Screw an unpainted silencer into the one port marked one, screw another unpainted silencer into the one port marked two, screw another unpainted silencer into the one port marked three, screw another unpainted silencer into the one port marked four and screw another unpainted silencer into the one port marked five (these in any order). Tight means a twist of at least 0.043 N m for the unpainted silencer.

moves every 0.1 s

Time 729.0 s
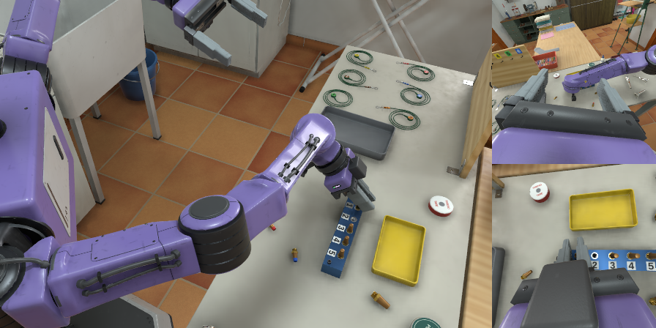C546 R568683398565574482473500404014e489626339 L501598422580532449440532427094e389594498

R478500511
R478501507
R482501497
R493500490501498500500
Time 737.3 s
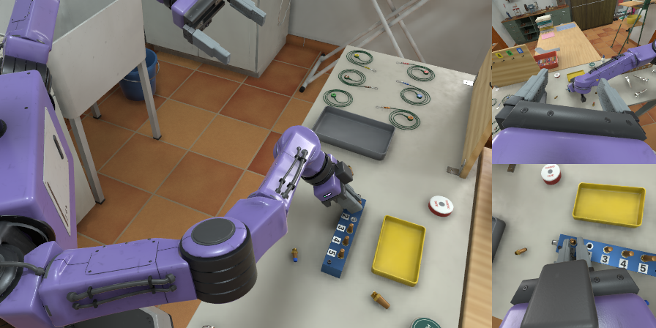C546 R562685399567574497496500400014e491623326 L500598423580532449440532426094e389594499

R517498491
R523500492
R522502497
R516503506
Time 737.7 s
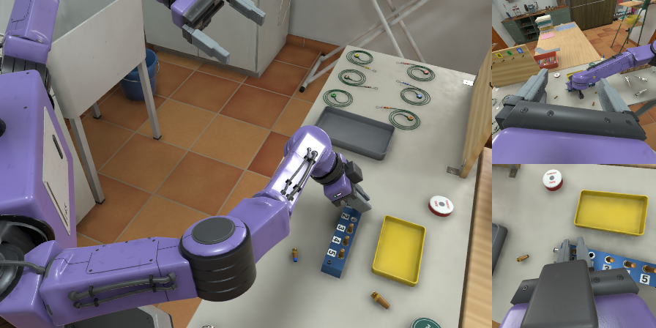C546 R567684399566575498496501400014e491624327 L500598423580532449440532426094e389594498

R507502511
R494500511499500499500e499503509
R483498508
R476500507
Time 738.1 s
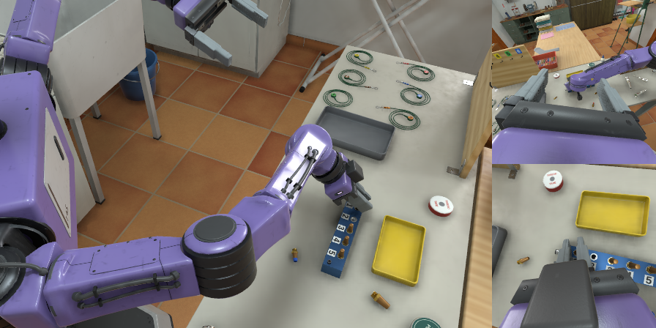C546 R567684400567574496495500400014e491625330 L501598422580532449440532427094e389594498

R482500505501499500503
R493501500
R505501496
R508500495
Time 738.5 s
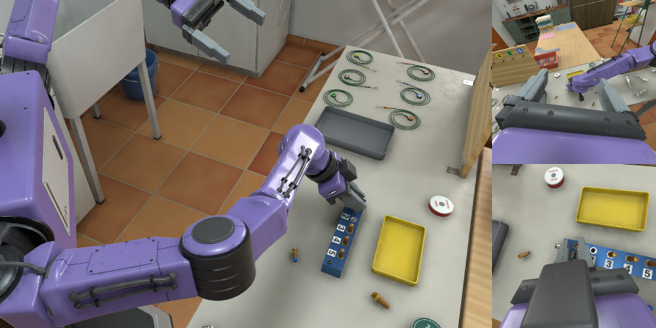C546 R564684400567574497496500400017e491624328 L500598423580532449440532426094e389594499

R507500496
R505500496
hold
L500500500
